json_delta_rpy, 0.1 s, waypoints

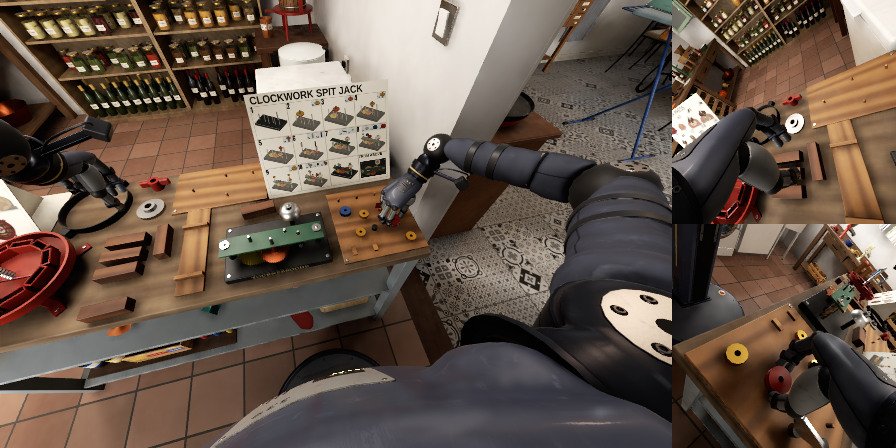R 468 -303 845, -1 4 -100, -29 96 4, 34, tips 15 21 124, 24 70 125, 6 70 125, -10 40 65, -21 39 59. L 554 319 1045, 1 0 -100, -96 -29 -1, 37, tips 15 -21 124, 23 -73 125, 6 -73 125, -10 -41 66, -21 -39 59. Base. Camera 120 -21 1403, 55 -16 -82, -28 -96 0

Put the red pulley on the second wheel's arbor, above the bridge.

{"right": {"position": {"x": 0.3, "y": 0.3, "z": 21.5}, "grip": 0.19, "thumb": {"thumb_x": 1.0, "thumb_y": 16.9, "thumb_z": -4.0}, "index": {"index_x": -1.1, "index_y": -8.4, "index_z": -2.0}, "middle": {"middle_x": 0.0, "middle_y": -7.9, "middle_z": -3.1}, "ring": {"ring_x": 0.0, "ring_y": 0.0, "ring_z": -4.2}, "little": {"little_x": 0.1, "little_y": 0.0, "little_z": -2.5}}, "left": {"position": {"x": 0.0, "y": 0.3, "z": -0.1}, "rotation": {"roll": 0.0, "pitch": 0.0, "yaw": -0.6}, "thumb": {"thumb_x": 0.1, "thumb_y": 0.2, "thumb_z": 0.0}, "index": {"index_x": 0.0, "index_y": -0.1, "index_z": 0.0}, "middle": {"middle_x": 0.0, "middle_y": -0.1, "middle_z": 0.0}, "ring": {"ring_x": -0.1, "ring_y": 0.2, "ring_z": -0.5}, "little": {"little_x": -0.2, "little_y": -0.3, "little_z": -1.0}}, "base": {"forward": 0.1, "left": 0.0, "turn_left": 0.0}}
